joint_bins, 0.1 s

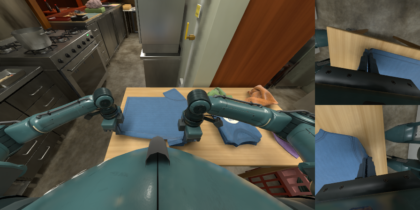R joints 57 40 -73 127 74 -102 -7, 299 -124 877, -12 -1 -99, -99 0 12, 3. L joints 48 49 -64 117 69 -98 -29, 356 196 838, -11 -1 -99, 99 0 -11, 5. Torso joints 392. Base. Head 0 49. Camera 107 0 1317, 66 0 -75, 0 -100 0

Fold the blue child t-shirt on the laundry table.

133 126 129 119 135 127 123 1 130 127 129 125 131 126 127 14 128 128 128 128 128 128
